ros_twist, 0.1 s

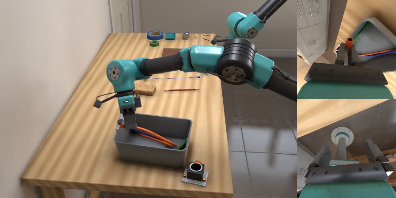R 544 -43 174, 0 0 -100, 28 -96 0, 94. L 694 549 166, -38 33 -86, 52 -69 -50, 12. Camera 136 1244 846, 48 -69 -54, -84 -54 -4

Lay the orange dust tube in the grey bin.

right_twist: {linear: {x: 0.000, y: 0.000, z: 0.000}, angular: {x: 0.00, y: 0.00, z: 0.00}}
right_gripper: {position: 0.094}
left_twist: {linear: {x: -0.009, y: -0.072, z: -0.165}, angular: {x: 0.45, y: 0.35, z: -0.45}}
left_gripper: {position: 0.000}
